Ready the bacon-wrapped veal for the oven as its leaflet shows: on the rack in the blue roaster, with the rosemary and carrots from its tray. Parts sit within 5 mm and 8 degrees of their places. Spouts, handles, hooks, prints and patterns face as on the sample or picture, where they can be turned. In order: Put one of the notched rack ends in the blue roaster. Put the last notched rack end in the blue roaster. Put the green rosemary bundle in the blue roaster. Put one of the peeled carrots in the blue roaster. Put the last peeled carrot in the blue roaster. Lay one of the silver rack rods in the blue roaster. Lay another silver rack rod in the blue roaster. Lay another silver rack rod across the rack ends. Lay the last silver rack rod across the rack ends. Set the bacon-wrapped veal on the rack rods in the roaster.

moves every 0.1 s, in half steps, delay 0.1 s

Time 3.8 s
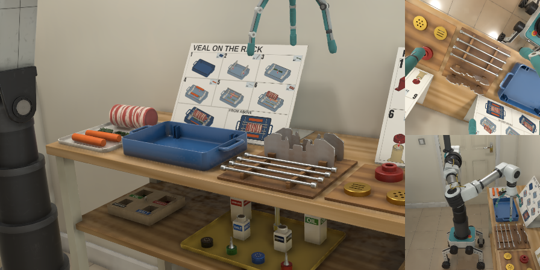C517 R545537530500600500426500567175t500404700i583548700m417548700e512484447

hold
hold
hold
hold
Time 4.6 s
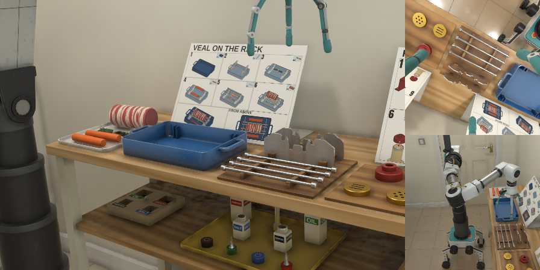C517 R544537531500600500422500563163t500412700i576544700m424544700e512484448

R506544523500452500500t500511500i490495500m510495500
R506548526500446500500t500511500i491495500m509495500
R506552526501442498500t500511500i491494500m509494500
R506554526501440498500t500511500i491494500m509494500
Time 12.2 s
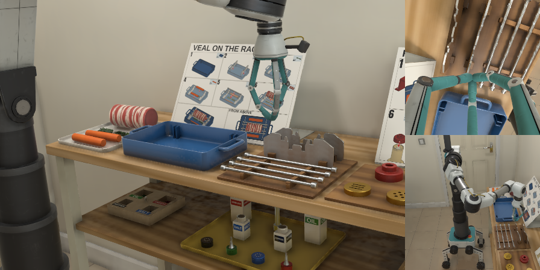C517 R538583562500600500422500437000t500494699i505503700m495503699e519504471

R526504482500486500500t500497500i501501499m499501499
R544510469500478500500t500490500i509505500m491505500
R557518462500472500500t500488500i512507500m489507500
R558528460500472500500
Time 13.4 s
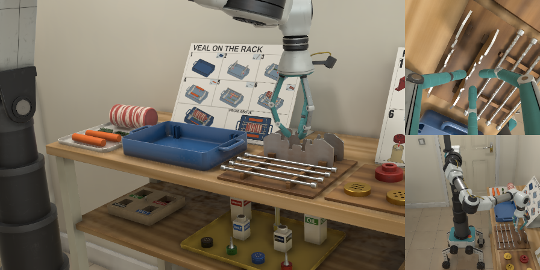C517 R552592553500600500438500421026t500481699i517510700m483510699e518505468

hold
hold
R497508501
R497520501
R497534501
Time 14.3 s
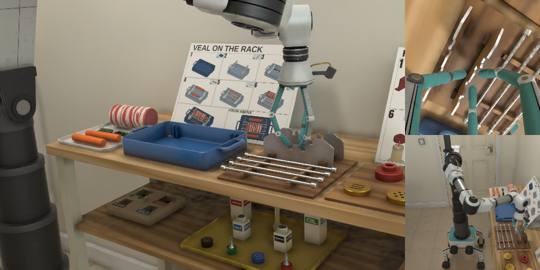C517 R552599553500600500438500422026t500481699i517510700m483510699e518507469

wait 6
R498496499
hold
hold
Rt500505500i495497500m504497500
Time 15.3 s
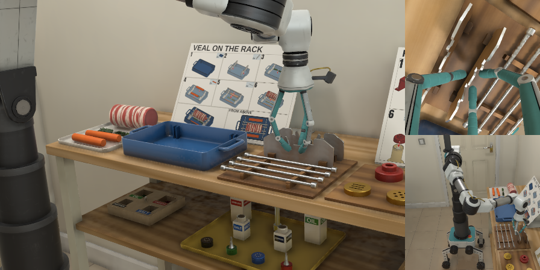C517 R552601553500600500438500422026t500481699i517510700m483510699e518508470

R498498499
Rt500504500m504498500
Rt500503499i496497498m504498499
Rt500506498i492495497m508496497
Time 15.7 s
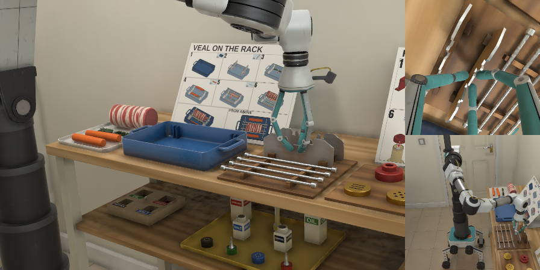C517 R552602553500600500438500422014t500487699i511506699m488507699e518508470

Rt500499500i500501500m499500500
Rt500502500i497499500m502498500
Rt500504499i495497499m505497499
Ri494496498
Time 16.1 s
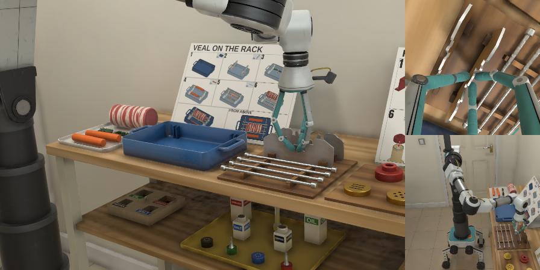C517 R552602553500600500438500422007t500489698i508505698m491505698e518508470

Rt500505498i496497498m505497498
R497494501t500505499m503497499
R497490501i497497499
R497484501
R497482501t500505499i496496499m503496499
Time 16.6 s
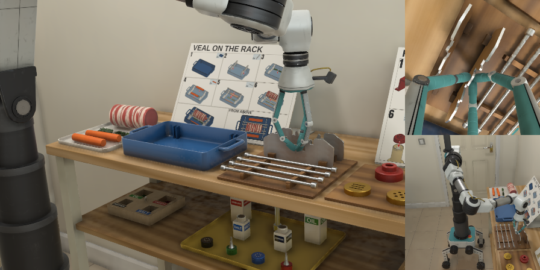C517 R552601553500600500438500422003t500490698i505504698m494504698e518508470

R496484500
hold
R497492501
R498494499t500506498m504496498
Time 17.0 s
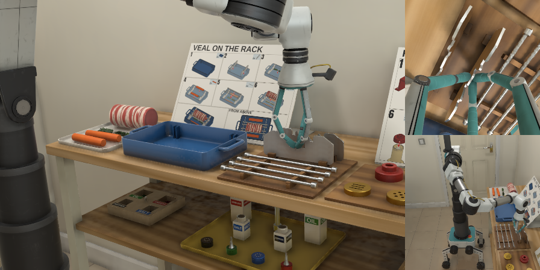C517 R552599553500600500438500422002t500490699i505504698m494504698e518507469

hold
hold
R496480500
R495462502
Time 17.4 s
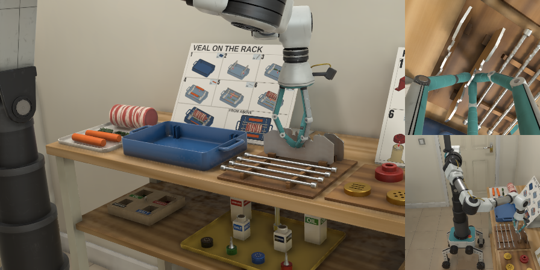C517 R552599553500600500438500422002t500490699i505504698m494504698e518507469

R490436506500504500500
R478422511500510500500
R453420529500522500500i497495498m503495498
R424430543500534500500
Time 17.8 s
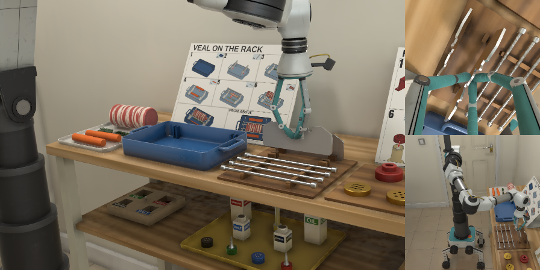C517 R551592554500600500437500423002t500490699i505504698m494504698e518505468

R403450559500544500500e508498527
R394468566500550500500
R391482568500552500500
R389492568499554502500
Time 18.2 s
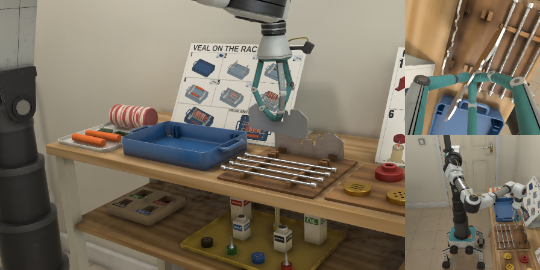C517 R538583562501600500422501437002t500490699i505503698m494503698e519504472

R389496568501554503500
R389498568501554503500
R389496568500552500500
R389496568500552500500
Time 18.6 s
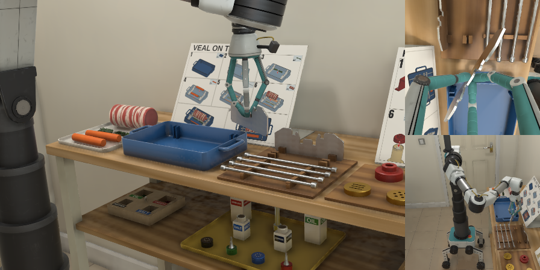C517 R521583572500600500407500462002t500490699i505503698m494503698e520509481

R388496569500552500500
R389498568500554500500
R389498568500554500500
R389498568500554500500
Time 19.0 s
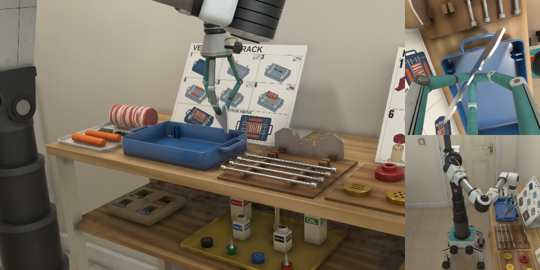C517 R502583584500600500400500494002t500490699i505503698m494503698e518517497

R389496568500552500500
R389496568502552501500i498495499m502495499
R389496568502552501500e470528593
R389496568500554500500e476506596
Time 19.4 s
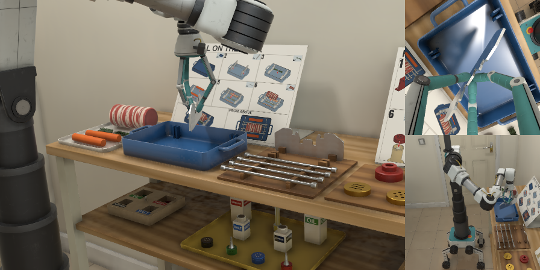C517 R487583594500600500402500519002t500490699i505503698m494503698e515522508

R392498567500552500500e473502597
R394502566500550500500e468504594
R404510557502546501500e470498581
R417516549502540501500e472498569
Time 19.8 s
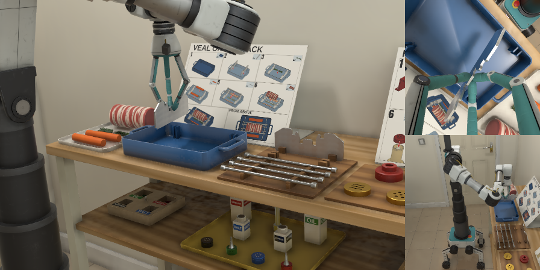C517 R470583605500600500411500546002t500490699i505503698m494503698e511524524

R441522534502528501500e478500545
R464526521500518500500
R481520510
R491510504
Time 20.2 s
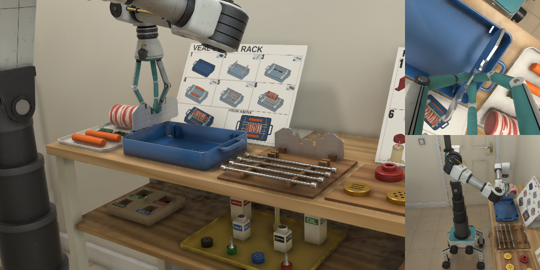C517 R459587612500600500421500562002t500490699i505503698m494503698e506524534

hold
hold
hold
hold
R498498490500498500500
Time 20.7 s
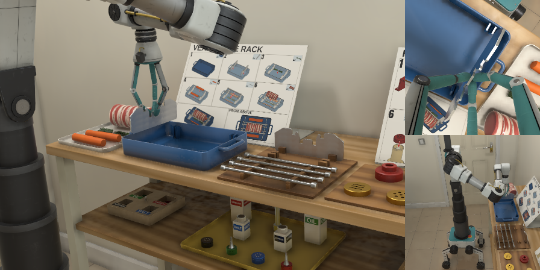C517 R459588612500600500422500562002t500490699i505503698m494503698e506525534

R500498484
R500498484
R499498488
hold
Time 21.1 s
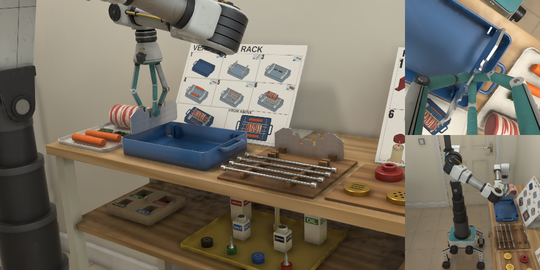C517 R459588610500600500421500562002t500490699i505503698m494503698e506525532

hold
hold
R495512502496498498500
R493526501494496494500
R493542501
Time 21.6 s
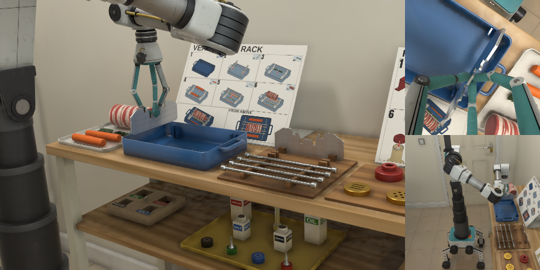C517 R459588610500600500421500561002t500490699i505503698m494503698e506525532

R493550501497496496500
R497552501
R497552501
R497542501
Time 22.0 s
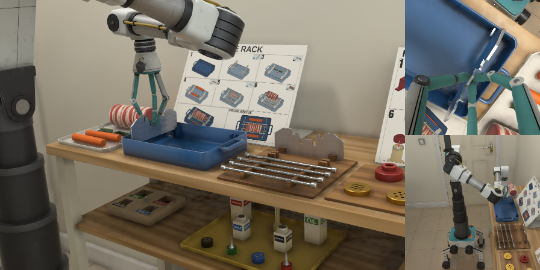C517 R459596609502600497420503560002t500490699i505503699m494503698e504528533

R496534500
R496520498
hold
R498502499
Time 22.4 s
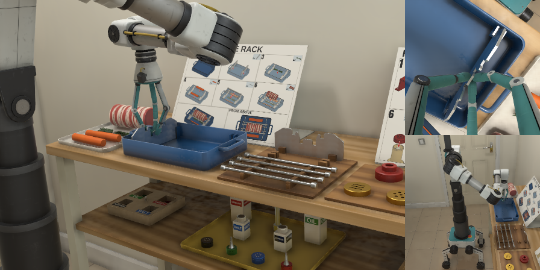C517 R459602610502600498420503560002t500490699i505503699m494503698e503530532

hold
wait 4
R498500499
hold
hold
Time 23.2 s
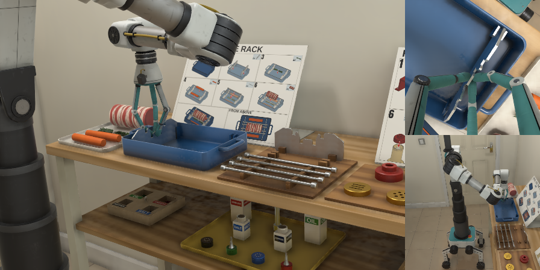C517 R459603610502600498420503560002t500490699i505503698m494503698e503530532

R497500501t500504498i499498499m501498499
Rt500499500i500500501m500500501
Ri501500500m499500500
Rt500499500i502501500m498501500
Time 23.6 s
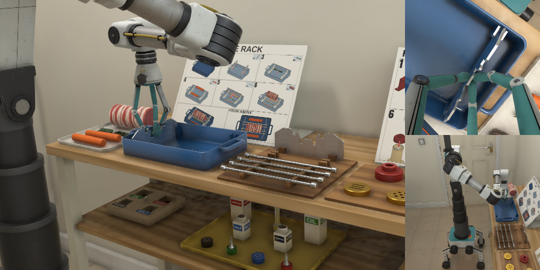C517 R459603610502600498420503560005t500488699i506504699m493504699e503530532

Rt500498500m498501500
Rt500497500i503501500m497501500
Rt500492500i509504500m492504500
Rt500494500i508505500m492505500
Ri506504501
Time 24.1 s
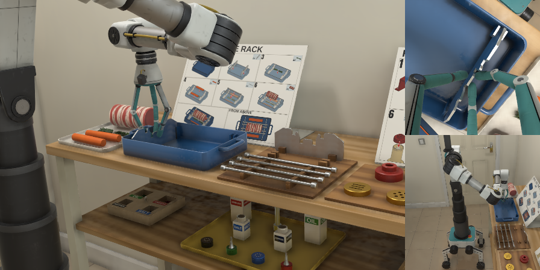C517 R459603610502600498420503560018t500482699i512507699m487507699e503530532

Rm498502501
R498488499
R497470501
R505442498500496500500
R518418492500490500500
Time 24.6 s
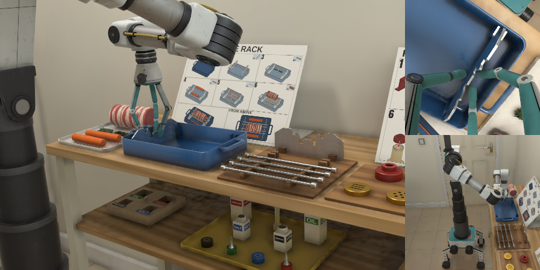C517 R459602610502600498420503560026t500481699i516510700m483510700e503530532

R548414478500478500500
R584430461499464502500
R612456447499450502500
R631476438499442502500
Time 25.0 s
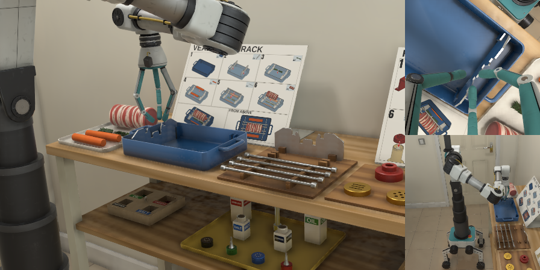C517 R465590607502600498414503552026t500481699i516510700m483510700e509523529

R636488437499440502500
R637494435499438502500
R637496435499438502500
R637498435500438500500
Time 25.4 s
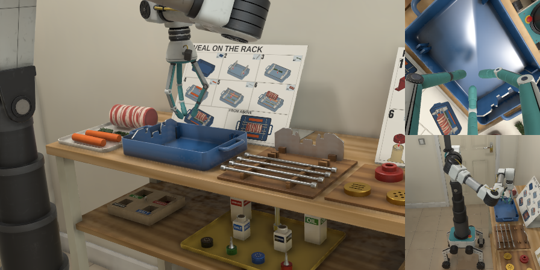C517 R486587597501600498403501522026t500481699i516510700m483510700e517516513

R639498436500438500500
R639498436500438500500e518456412
R639496436500438500500
R639496436500438500500
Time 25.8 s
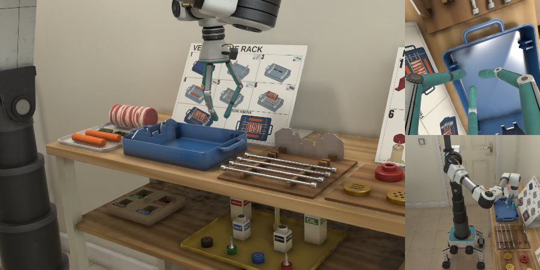C517 R508587587501600499401501489026t500481699i516510700m483510700e521510498

R637496435500438500500
R637498435500438500500
R636498437502438501500
R634500436502440501500
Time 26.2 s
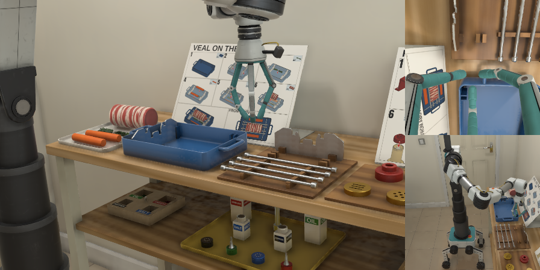C517 R530587577500600499410500457026t500481699i516510700m483510700e522504487

R628504439502442501500
R616512444501446498500
R594522455501456498500
R564528469501470498500
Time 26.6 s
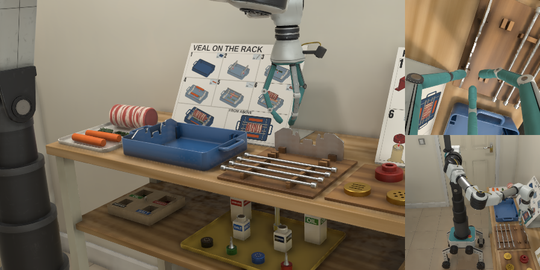C517 R554588567500600500430500428026t500481699i516510700m483510700e522502481

R537526481501482498500e502502505
R516516491
hold
hold
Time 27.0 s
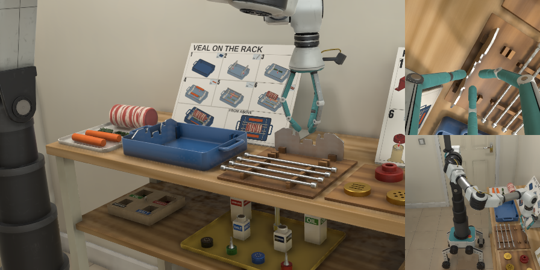C517 R560593564500600500438500421026t500481699i516510700m483510700e522502481

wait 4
R496496500
hold
hold
hold
R497508501
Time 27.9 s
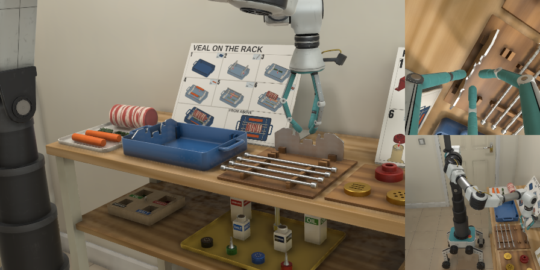C517 R560593563500600500438500421026t500481699i516510700m483510700e522502481

R496520500
R496534500
R496538500
R497536501
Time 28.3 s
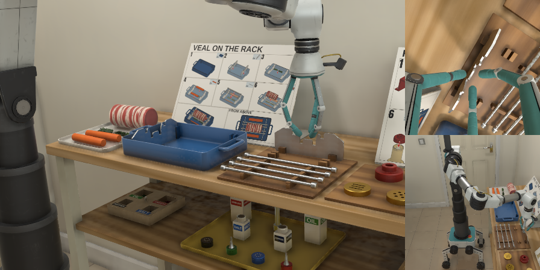C517 R560596563500600500438500421026t500481699i516510700m483510700e522503481

R497530501
hold
R496508498
hold
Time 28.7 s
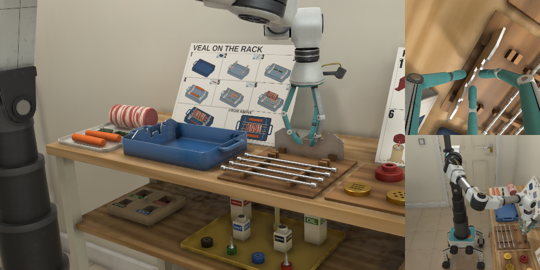C517 R560601564500600500438500421026t500481699i516510700m483510700e521505483

hold
hold
Rt500502501i497498500m503498500
Rt500504501i496497500m505497500
Rt500505500i496497500
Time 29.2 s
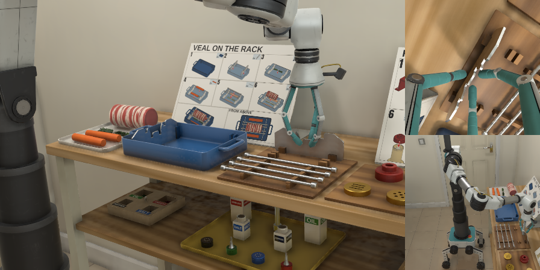C517 R560601563500600500438500421022t500482700i515509700m485509700e521505482

Rt500504499i496497499m504497499
Rt500506498i492496497m508495497
Rt500501500i499500500m501499500
Rt500503499i496498499m504498499
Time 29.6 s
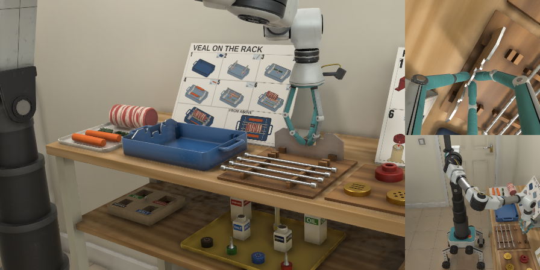C517 R560601563500600500438500421007t500488699i508505698m493504698e521505482

Rt500505498i495497498m505497498
Ri494496498m506496498
Rt500505499
R497496501
R497490501
R497482501t500505499i496497499
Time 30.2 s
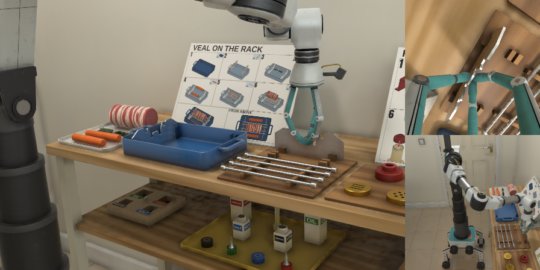C517 R560601563500600500438500421003t500490698i505504698m495504698e521505482

R497468501m504497498
R496454500
R488438501498508499500t500506498i495496498m505496498
R476426503500516500500
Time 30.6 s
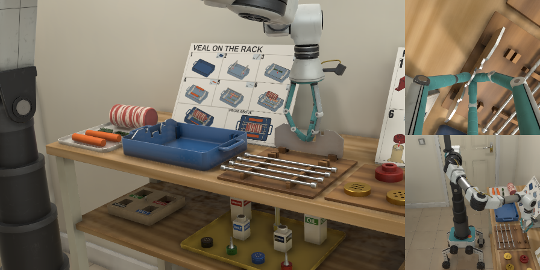C517 R560598564500600501438501421002t500490699i505504698m495504698e522504482

R459432510499528502500
R446444512500538500500
R436462513499544502500
R433472514500548500500
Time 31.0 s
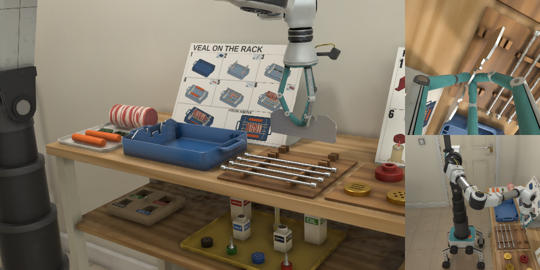C517 R554587565500600500427500432002t500490699i505504698m495504698e522501479

R431482515500550500500
R431488515500550500500e500500500
R431492515499550502500
R432494516499550502500
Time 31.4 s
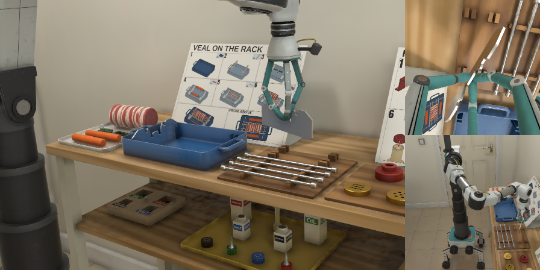C517 R545585567500600500413501450002t500490699i505504698m495504698e522501478

R431496515499548502500
R431498515500548500500
R431496515500550500500
R431496515500550500500
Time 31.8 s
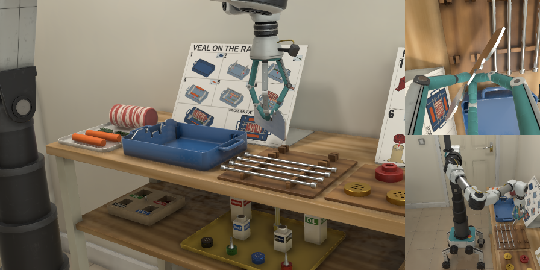C517 R534585570500600500402500478002t500490699i505504698m495504698e522502479

R431496515500550500500
R433498514500550500500
R433498514500550500500
R432496516500550500500
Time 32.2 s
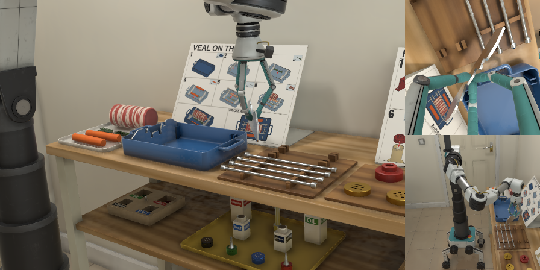C517 R525585572500600500400500502002t500490699i505504698m495504698e521504480

R431496515500548500500e500510513
R431498515500550500500e500508516
R432500513500550500500
R432502516499550502500
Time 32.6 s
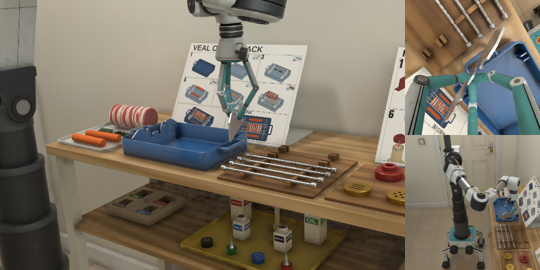C517 R514585574500600500404500529002t500490699i505504698m495504698e521506483

R436504513499546502500
R441506514500542500500
R453510511500532500500
R465514506500524500500
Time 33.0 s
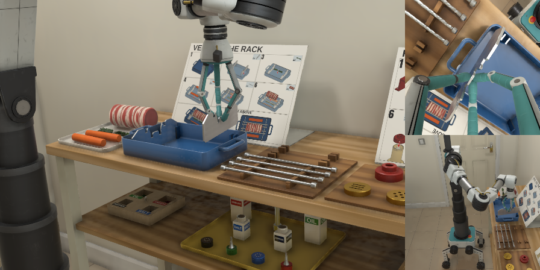C517 R505586576500600500415500553002t500490699i505504698m495504698e521508487

R480512503
hold
hold
R496498500
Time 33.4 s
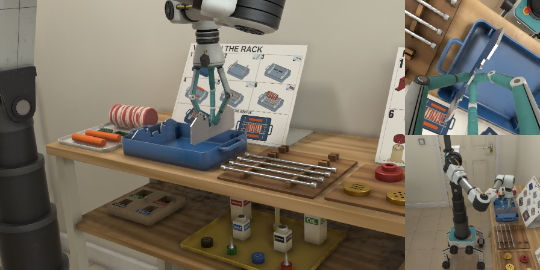C517 R501588577500600500421500561002t500490699i505504698m495504698e520510488

hold
hold
R496510503496500498500
R497526505495500497500
